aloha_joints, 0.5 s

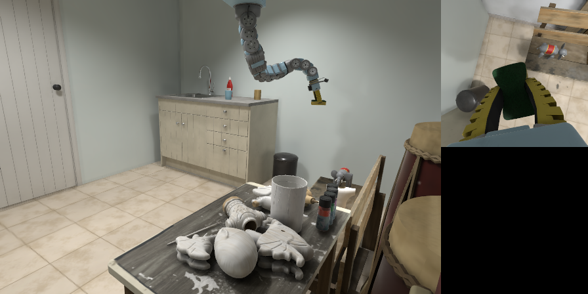R joints 70 8 -31 23 116 32 3, 478 -459 979, 8 -33 -94, -97 -23 0, 42. Torso joints 388. Base. Camera -1605 -482 1150, 90 34 -26, 36 -93 2
[1.224, 0.136, -0.538, 0.406, 2.026, 0.553, 0.056, 0.45, 0.388, 0.000, 0.000, 0.000]

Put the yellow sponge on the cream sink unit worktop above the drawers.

[1.226, 0.135, -0.538, 0.407, 2.027, 0.553, 0.052, 0.42, 0.388, 0.129, -0.039, 0.331]
